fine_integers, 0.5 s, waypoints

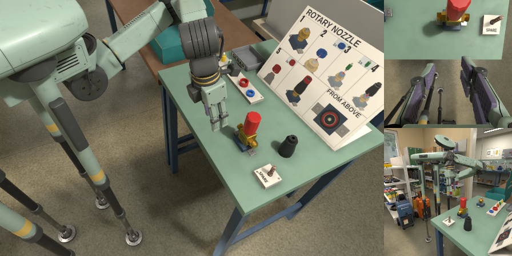R 393 -365 1026, 18 -13 -98, -34 -94 7, 45. Base. Camera 22 -611 1543, 46 40 -79, 69 -72 4
39281,-36474,102566,29818,-5048,3011,4497,0,0,0

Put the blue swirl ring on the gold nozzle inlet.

58634,-33726,104233,31017,3476,1704,4495,-1,8,0
